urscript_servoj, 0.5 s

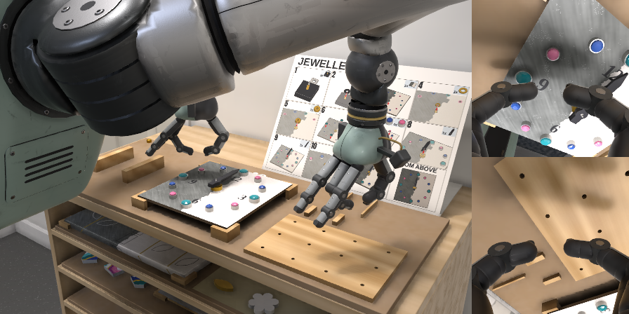R joints 120 52 -129 112 -69 11 -8, 490 -310 92, 0 1 -100, -90 43 0, 23, tips 0 -21 129, 23 98 134, 0 19 131, -23 103 129. L joints 110 18 -117 98 -66 16 -72, 529 76 87, 0 -1 -100, 49 -87 0, 22, tips 0 21 129, 23 -101 131, 0 -19 130, -23 -103 129. Torso joints 706. Base. Camera -210 -577 465, 75 56 -36, 59 -80 -1
servoj([2.0986, 0.9025, -2.2515, 1.9554, -1.2094, 0.2001, -0.1417]) # right
rq_move(209) # right
set_thumb([0.000, -0.021, 0.129]) # right
set_index([0.023, 0.098, 0.134]) # right
set_middle([0.000, 0.019, 0.131]) # right
set_ring([-0.023, 0.103, 0.129]) # right
servoj([1.9223, 0.3119, -2.0475, 1.7082, -1.1585, 0.2804, -1.2557]) # left
rq_move(211) # left
set_thumb([0.000, 0.021, 0.129]) # left
set_index([0.023, -0.101, 0.131]) # left
set_middle([0.000, -0.019, 0.130]) # left
set_ring([-0.023, -0.103, 0.129]) # left
set_torso([0.706])
set_base([0.000, 0.000, 0.0000])

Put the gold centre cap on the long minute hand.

servoj([2.0983, 0.9040, -2.2524, 1.9557, -1.2090, 0.1991, -0.1428]) # right
rq_move(208) # right
set_thumb([0.000, -0.022, 0.130]) # right
set_index([0.023, 0.102, 0.130]) # right
set_middle([0.000, 0.020, 0.131]) # right
set_ring([-0.023, 0.102, 0.129]) # right
servoj([1.8703, 0.5043, -2.0768, 1.5727, -1.2023, 0.2619, -0.8148]) # left
rq_move(212) # left
set_thumb([0.000, 0.020, 0.128]) # left
set_index([0.023, -0.103, 0.129]) # left
set_middle([0.000, -0.019, 0.131]) # left
set_base([0.000, 0.000, -0.0002])
